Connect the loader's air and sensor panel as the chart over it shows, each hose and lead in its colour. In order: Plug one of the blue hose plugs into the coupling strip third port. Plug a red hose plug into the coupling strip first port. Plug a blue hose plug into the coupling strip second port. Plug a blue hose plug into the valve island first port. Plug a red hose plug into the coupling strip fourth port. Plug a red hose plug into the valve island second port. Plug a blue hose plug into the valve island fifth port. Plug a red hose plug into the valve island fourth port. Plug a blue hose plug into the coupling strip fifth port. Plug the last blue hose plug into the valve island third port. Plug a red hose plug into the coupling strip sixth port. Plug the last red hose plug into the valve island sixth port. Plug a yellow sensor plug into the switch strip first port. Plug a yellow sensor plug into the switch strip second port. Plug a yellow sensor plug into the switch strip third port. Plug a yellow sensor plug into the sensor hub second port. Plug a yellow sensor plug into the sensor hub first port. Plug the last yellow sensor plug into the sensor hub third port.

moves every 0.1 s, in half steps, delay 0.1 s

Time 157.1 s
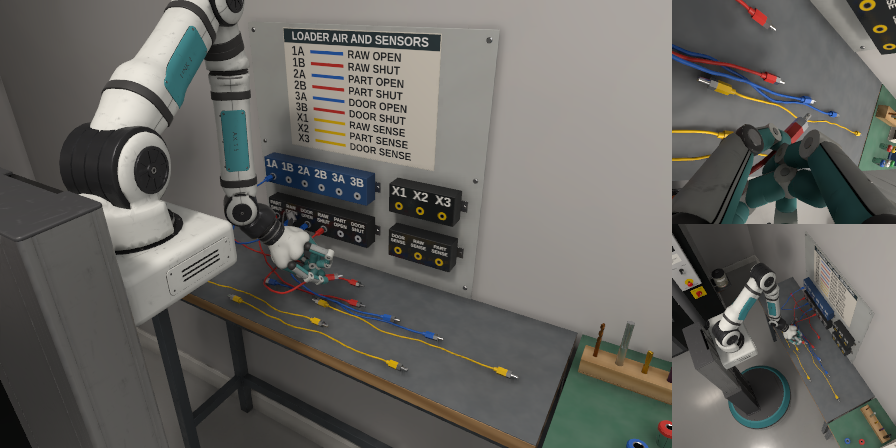C527 R480655501562577514545479413014t500496642i486504620m515522608r494513649l520507592e439503488

R447440561499472506500
R446438563499472506500
R446438563499472506500
R446438563499472506500
R448440565499472506500
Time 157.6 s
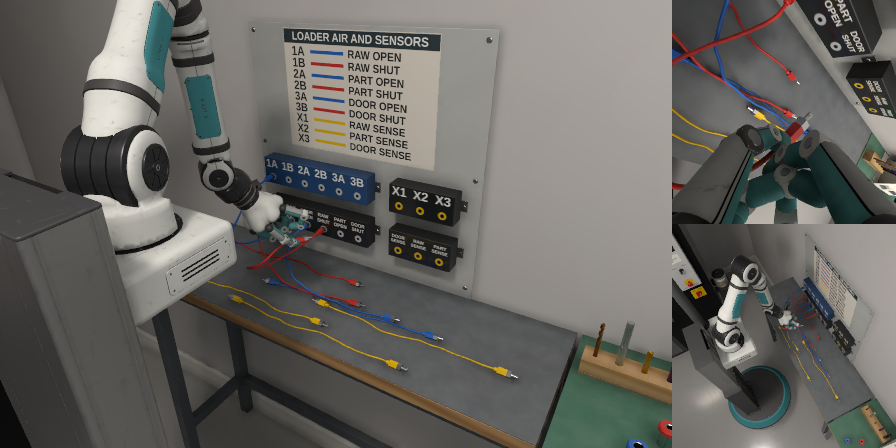C527 R463637520551581529570481431014t500497642i486504620m515522608r494513649l520507592e427488474

R450442567499472504500
R455452572500474500500
R462464581505474497500
R467476588507476493500
R472484591509478493500
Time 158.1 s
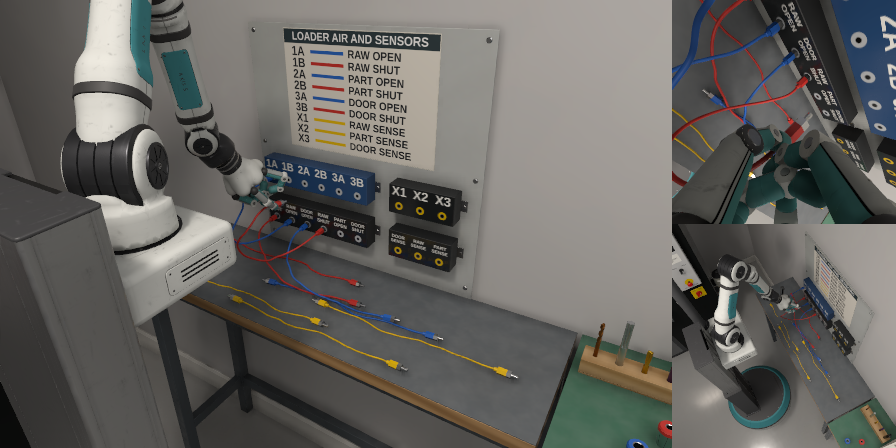C527 R451626540544580541583481448013t500497642i486504620m515522608r494513649l520507592e421485470

R484492585509482493500
R497498574509486495500
R509506560507490497500
R520512543
R520512527
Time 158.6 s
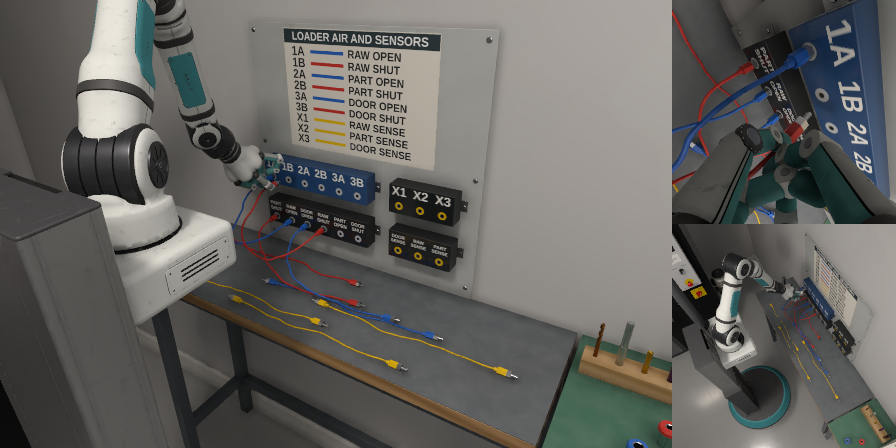C527 R449626562542575552589479459013t500497642i486504620m515522608r494513649l520507592e422491479

R514508516
R505502505
hold
R501498496
hold
